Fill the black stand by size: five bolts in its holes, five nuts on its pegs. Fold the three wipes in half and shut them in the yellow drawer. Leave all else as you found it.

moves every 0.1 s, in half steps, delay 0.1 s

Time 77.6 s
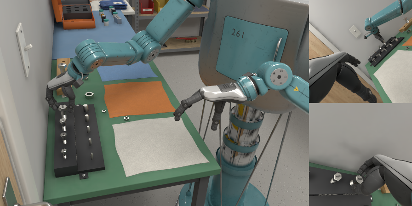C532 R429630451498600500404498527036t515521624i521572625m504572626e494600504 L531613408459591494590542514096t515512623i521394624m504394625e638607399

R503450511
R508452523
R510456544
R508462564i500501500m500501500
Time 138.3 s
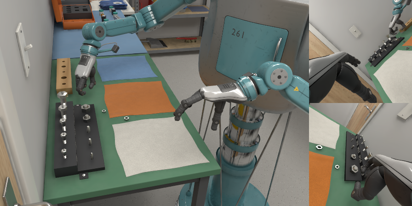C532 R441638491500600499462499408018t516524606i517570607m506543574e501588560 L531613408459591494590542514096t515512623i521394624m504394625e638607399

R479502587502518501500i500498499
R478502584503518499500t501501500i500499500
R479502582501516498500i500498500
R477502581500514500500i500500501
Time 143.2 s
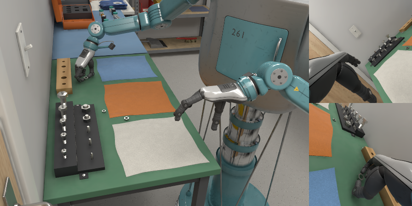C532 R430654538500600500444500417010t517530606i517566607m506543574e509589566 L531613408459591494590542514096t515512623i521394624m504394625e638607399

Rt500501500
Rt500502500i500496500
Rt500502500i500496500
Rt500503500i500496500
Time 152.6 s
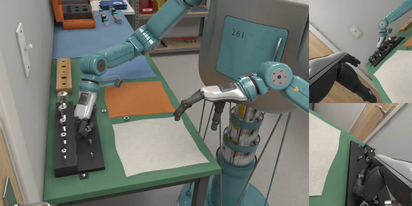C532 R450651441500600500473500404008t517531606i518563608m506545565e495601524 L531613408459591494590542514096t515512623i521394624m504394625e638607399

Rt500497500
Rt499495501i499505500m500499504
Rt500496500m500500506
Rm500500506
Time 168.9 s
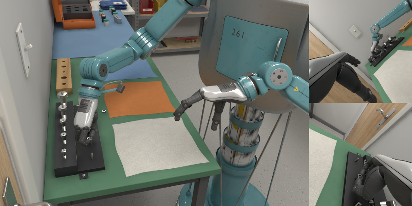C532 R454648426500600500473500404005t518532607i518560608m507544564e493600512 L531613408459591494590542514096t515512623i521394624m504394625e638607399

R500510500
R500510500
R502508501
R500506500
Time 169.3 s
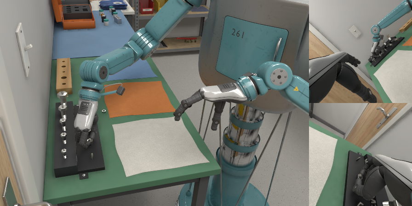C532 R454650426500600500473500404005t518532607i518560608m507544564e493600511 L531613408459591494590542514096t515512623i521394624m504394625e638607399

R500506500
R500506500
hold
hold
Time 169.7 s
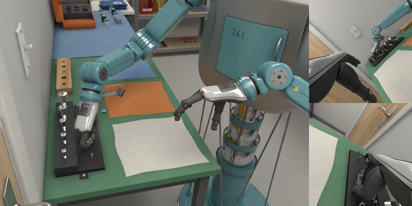C532 R454650426500600500473500404005t518532607i518560608m507544564e494600511 L531613408459591494590542514096t515512623i521394624m504394625e638607399

hold
Rt500501499i501498499
Rt500499500i500499500
Ri500501500
Rt500498500i499502500
Rt500498500i500503500
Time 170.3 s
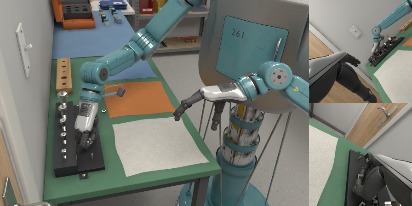C532 R454650426500600500473500404006t518531607i518560608m507544564e494600511 L531613408459591494590542514096t515512623i521394624m504394625e638607399

Rt500497500i500503500
Rt499495501i499506500m500499504
Rt499497500m500500506
Rm500499507
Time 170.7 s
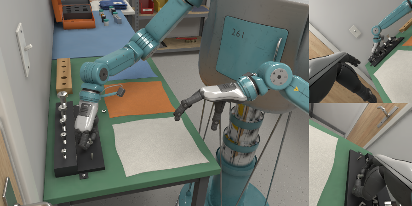C532 R454650426500600500473500404012t518527607i517565608m507543566e494600511 L531613408459591494590542514096t515512623i521394624m504394625e638607399

Rm500500506
hold
hold
R500482500
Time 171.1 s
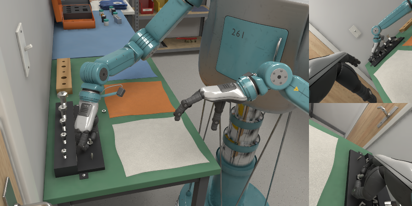C532 R454650426500600500473500404014t517526607i517568608m507543573e494600511 L531613408459591494590542514096t515512623i521394624m504394625e638607399

R500462500m500500501
R502452508
R507454520
R511462541
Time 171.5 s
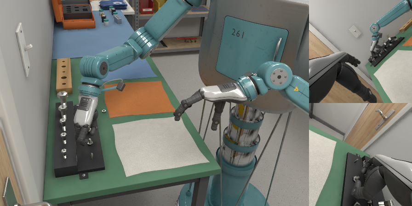C532 R454642428499600500473500404014t517526607i517568608m507543574e492599514 L531613408459591494590542514096t515512623i521394624m504394625e638607399

R515472559
R513484571
R507496577i500499500
R502502582t500501500
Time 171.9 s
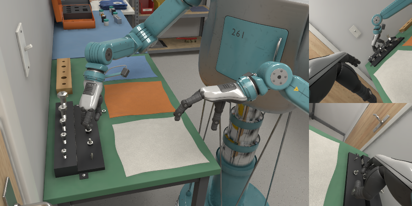C532 R457638441499600500473500404014t517526607i517568608m507543574e492598529 L531613408459591494590542514096t515512623i521394624m504394625e638607399

R500504585
R500504585t500503499i500498499m500500499
R500506582t500501500i500499500m499500500
R500508573
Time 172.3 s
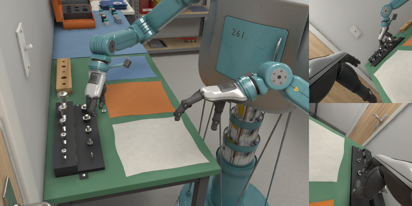C532 R457639459500600500473500404011t517528606i517566607m506543574e495593546 L531613408459591494590542514096t515512623i521394624m504394625e638607399

R502512565
R504524555
R503536548
R502542538
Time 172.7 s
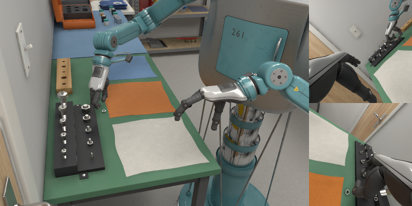C532 R458642470500600500473500404012t517528607i517566608m506543574e498590556 L531613408459591494590542514096t515512623i521394624m504394625e638607399

R501538531
R502526517
hold
hold
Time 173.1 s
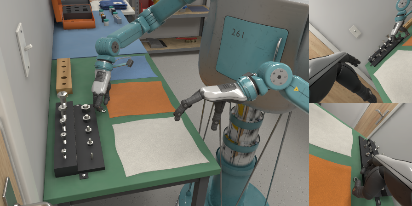C532 R458649475500600500473500404012t517528607i517566608m506543574e501590558 L531613408459591494590542514096t515512623i521394624m504394625e638607399

hold
hold
R500504500
R500508500
R500510500
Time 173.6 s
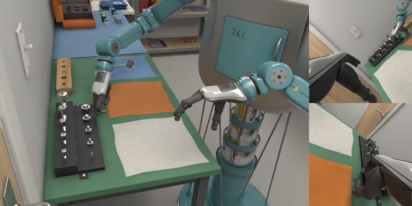C532 R458650475500600500473500404012t517528607i517566608m506543574e501590558 L531613408459591494590542514096t515512623i521394624m504394625e638607399

R500512500
R500512500
R500512500e507510495
R500512500
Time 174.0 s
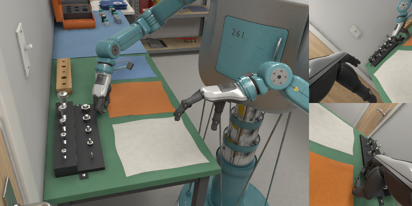C532 R458652475500600500473500404012t517528607i517566608m506543574e502592557 L531613408459591494590542514096t515512623i521394624m504394625e638607399

R500510500
R500508500
hold
R500502500
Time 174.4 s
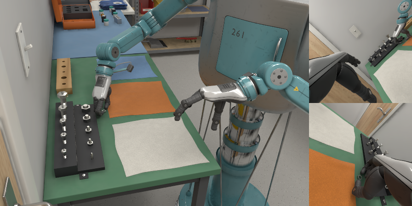C532 R458654475500600500473500404012t517528607i517566608m506543574e502593556 L531613408459591494590542514096t515512623i521394624m504394625e638607399

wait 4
R500502500
R500504500
R500504500
hold
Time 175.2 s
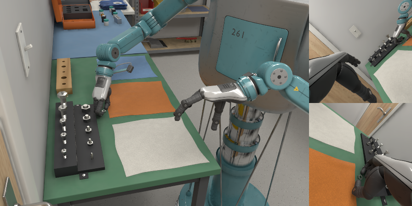C532 R458654475500600500473500404012t517528606i517566607m506543574e502593556 L531613408459591494590542514096t515512623i521394624m504394625e638607399

hold
Rt500500499
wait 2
Rt500503500i500497500
Rt500504500i500495500
hold
Rt500503500i500495500
Ri500495500
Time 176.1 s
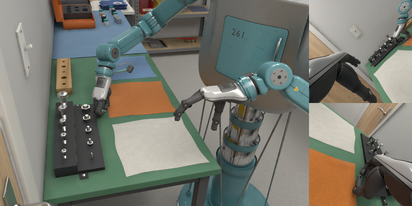C532 R458654475500600500473500404005t517532606i518561607m506543574e502593556 L531613408459591494590542514096t515512623i521394624m504394625e638607399

Rt500502500
Rt500502500i500495500
Rt500503500
Rt500499500i500499500
Rt501501499i501498499m500500499
Rt501502498i501497498m501500497
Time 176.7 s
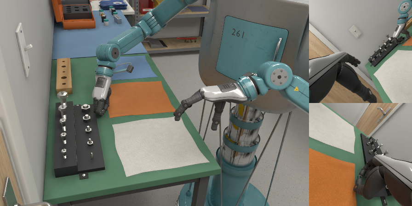C532 R458654475500600500473500404003t517533606i518559608m506543574e502593556 L531613408459591494590542514096t515512623i521394624m504394625e638607399

hold
Rt500503499i500496499m500500497
Rm500500497
Rm500500497
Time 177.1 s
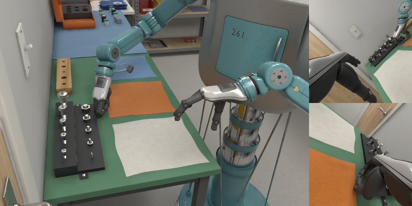C532 R458654475500600500473500404002t518534606i518558607m506543570e502593556 L531613408459591494590542514096t515512623i521394624m504394625e638607399

Rm500500497
Rm500500497
hold
R499498502
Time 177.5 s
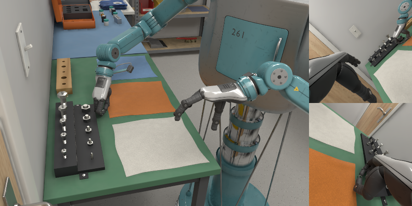C532 R458654475500600500473500404002t518534606i518558608m506543566e502593556 L531613408459591494590542514096t515512623i521394624m504394625e638607399

R499490502m500501498
R500482500
R498478499
R498480499
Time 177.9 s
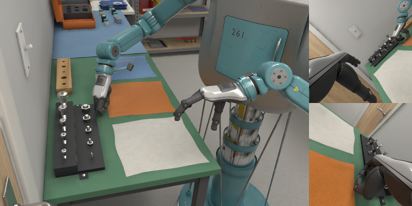C532 R458651475500600500473500404002t518534606i518558608m506544564e502592557 L531612408459591494590542514096t515512623i521394624m504394625e638607399

R500482500
R500486500
R500494500
hold
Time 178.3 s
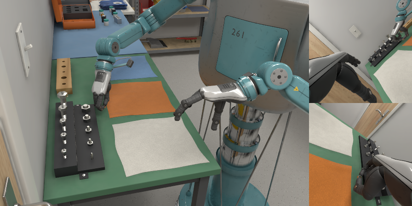C532 R458649475500600500473500404002t518534606i518558608m506544564e501590558 L531613408459591494590542514096t515512623i521394624m504394625e638607399

hold
R499486493
R500472484
R499466477
R500472472
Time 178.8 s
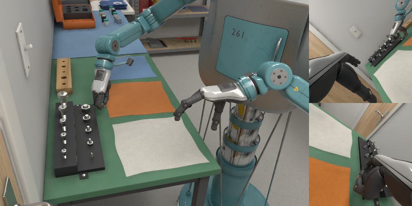C532 R458645473500600500473500404002t518534606i518558608m506544564e499590557 L531613408459591494590542514096t515512623i521394624m504394625e638607399

R501482466
R501492457
R500496452
R501498445
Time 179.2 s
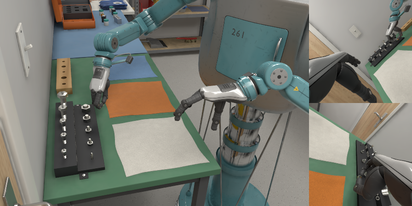C532 R458642465500600500473500404002t518534606i518558608m506544564e497593550 L531613408459591494590542514096t515512623i521394624m504394625e638607399

R501498441
R501498436
R500498431
R499498428
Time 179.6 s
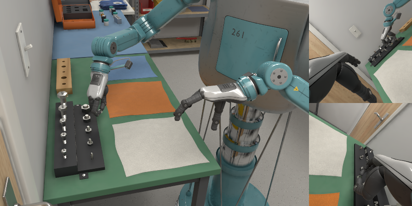C532 R458641451500600501473501404002t518534606i518558608m506544564e494597538 L531613408459591494590542514096t515512623i521394624m504394625e638607399

R500498427
R500498427
R500498427
R500498427
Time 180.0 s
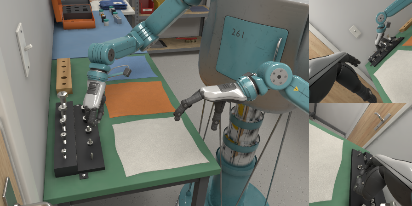C532 R458641437500600501473501404002t518534606i518558608m506544564e493599523 L531613408459591494590542514096t515512623i521394624m504394625e638607399

R501498429
R500500434
R501500441
R501500445
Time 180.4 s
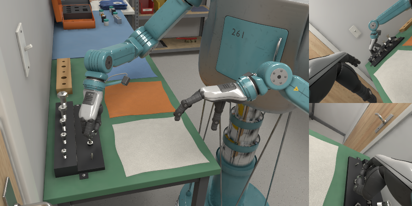C532 R458641423500600501473501404002t518534606i518558608m506544564e492599510 L531613408459591494590542514096t515512623i521394624m504394625e638607399

R501504450
R500508454
R500512463
R501514470
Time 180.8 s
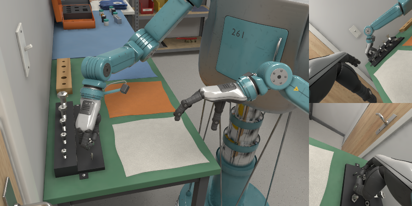C532 R458642412500600501473501404002t518534606i518558608m506544564e493598500 L531613408459591494590542514096t515512623i521394624m504394625e638607399

R501512482
R499504493
hold
Ri501496497
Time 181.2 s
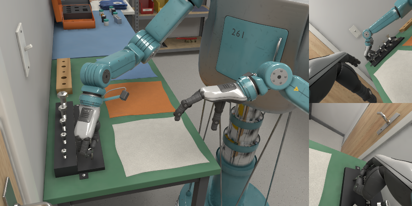C532 R458644410500600500473500404002t518534606i518558608m506544564e494597498 L531613408459591494590542514096t515512623i521394624m504394625e638607399

hold
hold
hold
R503502499
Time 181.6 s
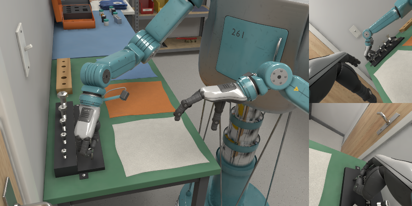C532 R458644410500600500473500404002t518534606i518558607m506544564e494597498 L531613408459591494590542514096t515512623i521394624m504394625e638607399

R503504499
R503506499
R500506500500502500500
R500506500
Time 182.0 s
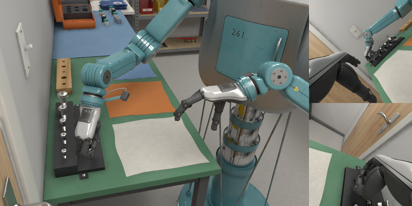C532 R458645410500600500473500404002t518534606i519558607m506544564e494598498 L531613408459591494590542514096t515512623i521394624m504394625e638607399

R500504500
R500504500
R498506499
R500508500
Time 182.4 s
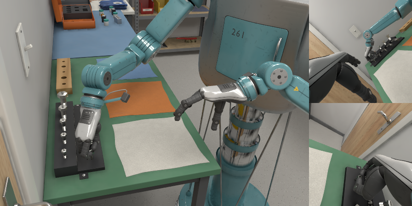C532 R458646410500600500472500404002t518534606i519558607m506544564e494598498 L531613408459591494590542514096t515512623i521394624m504394625e638607399

R500508500
R500508500
R500508500
R500508500
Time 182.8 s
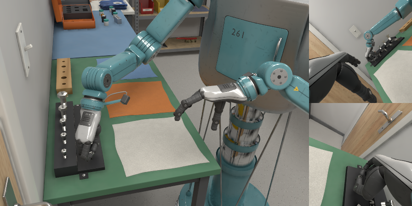C532 R458648410500600500472500404002t518534606i519558607m506544564e495598497 L531613408459591494590542514096t515512623i521394624m504394625e638607399

R500508500
R500508500
R500508500
R500508500
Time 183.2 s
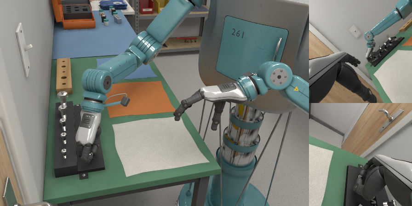C532 R458649410500600500472500404002t518534606i519558607m506544564e495598497 L531613408459591494590542514096t515512623i521394624m504394625e638607399

R500506500
R500504500
R500504500
hold
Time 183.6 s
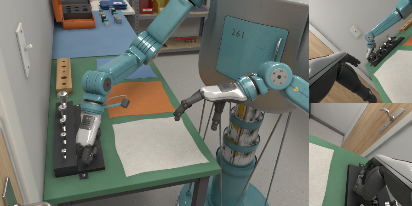C532 R458650410500600500472500404002t518534606i518558607m506544564e495598497 L531613408459591494590542514096t515512623i521394624m504394625e638607399

hold
hold
Rt500502499i500498499
Rt499500500i500499500
Rt500499500i500501500
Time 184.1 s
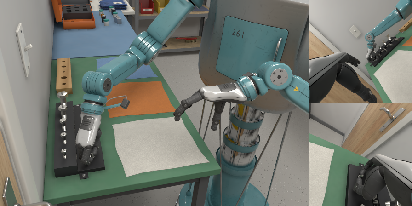C532 R458651410500600500472500404002t518534606i518558608m506544564e495599497 L531613408459591494590542514096t515512623i521394624m504394625e638607399

Rt500498501i500502500
Rt501497501i500503500
Rt500496500i499503500
Rt500496501i499506500m500499504
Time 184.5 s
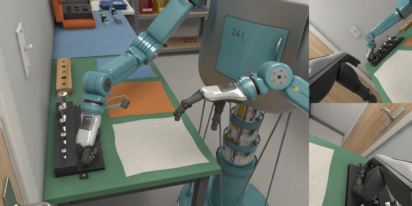C532 R458651410500600500472500404007t518531607i518561608m506544564e495599497 L531613408459591494590542514096t515512623i521394624m504394625e638607399

Rt499497500m500500506
Rm500499507
Rm500500506
hold
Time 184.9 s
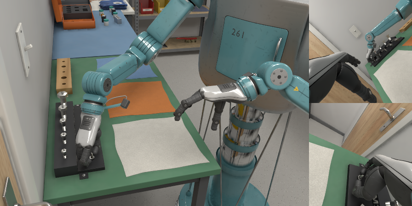C532 R458651410500600500472500404012t517528607i517566608m506543572e495599497 L531613408459591494590542514096t515512623i521394624m504394625e638607399

hold
R500492500
R500482500m500500501
R500476500
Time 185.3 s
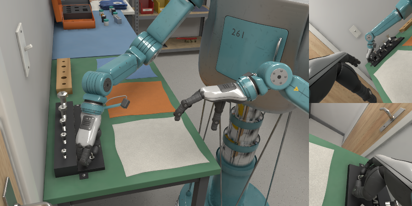C532 R458649410500600500472500404012t517528607i517566608m506543574e495598497 L531613408459591494590542514096t515512623i521394624m504394625e638607399

R500474500
R500476500
R500480500
R500488500
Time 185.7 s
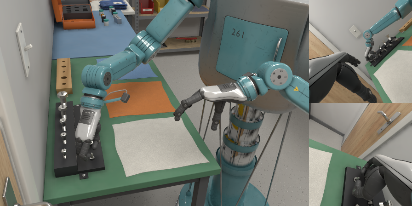C532 R458644410500600500472500404012t517528607i517566608m506543574e494598498 L531613408459591494590542514096t515512623i521394624m504394625e638607399

hold
hold
hold
R510484510 L504502493502494497500
